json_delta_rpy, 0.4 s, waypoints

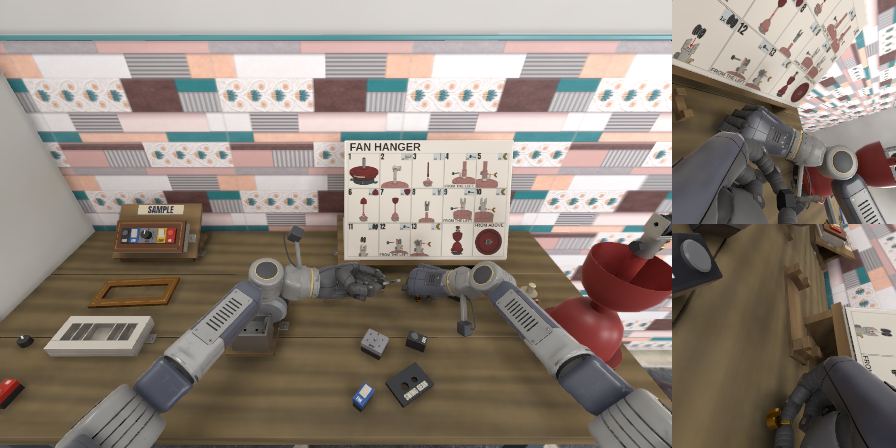R 676 -217 741, 47 -5 -88, 30 95 10, 0, tips 17 39 105, 20 51 107, 7 44 70, -10 40 62, -21 39 56. L 541 -98 917, -47 -88 4, -81 45 37, 5, tips 18 -33 107, 19 -60 108, 6 -45 62, -10 -43 56, -22 -42 51. Base. Head 0 36. Camera 122 -1 1380, 81 0 -59, 0 -100 0

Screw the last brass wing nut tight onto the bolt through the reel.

{"right": {"position": {"x": -0.6, "y": 0.1, "z": 0.4}, "rotation": {"roll": 0.0, "pitch": -0.2, "yaw": -0.3}, "thumb": {"thumb_x": 2.4, "thumb_y": 12.1, "thumb_z": -7.1}, "index": {"index_x": 2.6, "index_y": -12.5, "index_z": -8.6}, "middle": {"middle_x": 0.0, "middle_y": 0.0, "middle_z": -4.1}, "ring": {"ring_x": 0.1, "ring_y": 0.9, "ring_z": -4.0}, "little": {"little_x": 0.1, "little_y": 0.0, "little_z": -3.2}}, "left": {"position": {"x": 0.2, "y": 0.4, "z": 1.2}, "grip": 0.00, "thumb": {"thumb_x": 1.3, "thumb_y": -15.9, "thumb_z": -8.1}, "index": {"index_x": 2.4, "index_y": 15.5, "index_z": -9.6}, "middle": {"middle_x": 0.0, "middle_y": 0.9, "middle_z": 0.8}, "ring": {"ring_x": -0.3, "ring_y": 0.6, "ring_z": 0.1}, "little": {"little_x": 0.4, "little_y": 0.0, "little_z": 0.0}}, "base": {"forward": 0.3, "left": -1.0, "turn_left": 0.0}, "head": {"pan": 0.3, "tilt": 0.7}}
